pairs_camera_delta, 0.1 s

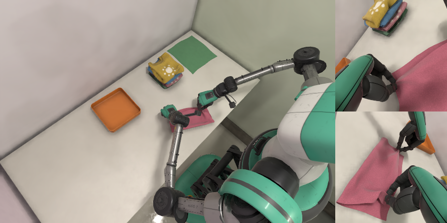R 194 -16 1118, -10 45 89, -97 16 -19, 0, tips 15 40 123, 17 54 124, 6 45 63, -10 43 56, -22 42 51. L 16 34 1074, -9 46 88, 33 85 -40, 0, tips 15 -42 123, 17 -54 124, 7 -45 63, -10 -43 56, -22 -42 51. Base. Camera 992, 10 -46 -88

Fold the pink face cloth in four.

R: position x=+1 y=+0 z=+4 thumb thumb_x=+3 thumb_y=+25 thumb_z=-12 index index_x=+5 index_y=-24 index_z=-13 middle middle_x=+0 middle_y=-1 middle_z=+1 ring ring_x=+0 ring_y=+0 ring_z=+0 little little_x=+0 little_y=+0 little_z=+0 | L: position x=-1 y=+0 z=+3 thumb thumb_x=+4 thumb_y=-25 thumb_z=-12 index index_x=+5 index_y=+25 index_z=-13 middle middle_x=+0 middle_y=+0 middle_z=+0 ring ring_x=+0 ring_y=+0 ring_z=+0 little little_x=+0 little_y=+0 little_z=+1 | base forward=+0 left=+0 turn_left=+0.0
